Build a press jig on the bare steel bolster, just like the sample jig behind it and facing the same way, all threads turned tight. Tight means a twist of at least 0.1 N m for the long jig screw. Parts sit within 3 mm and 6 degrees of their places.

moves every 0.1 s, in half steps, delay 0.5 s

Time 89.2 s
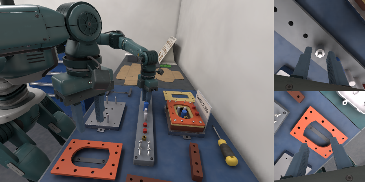C525 R477555319500600500435500424040e422508268 L515588404500600500544500410029e473523465

hold
hold
hold
hold
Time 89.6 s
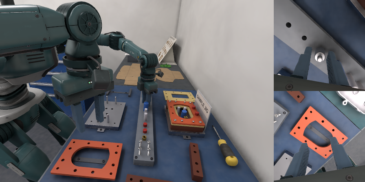C525 R477555319500600500435500424040e422508268 L515589404500600500544500410029e473524465

L500478500
L496456498
L472448485
L446456468
L425470458
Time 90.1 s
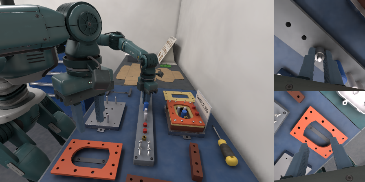C525 R477555319500600500435500424040e422508268 L515590403500600501544500410017e473524465

L413480450
L408492449e502488485
L408498449499500501500e504490475
L411504449
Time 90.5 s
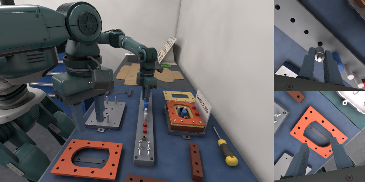C525 R477555319500600500435500424040e422508268 L512582402500600500544500410017e473520466

L413510450
L418520453
L432526462
L456530476
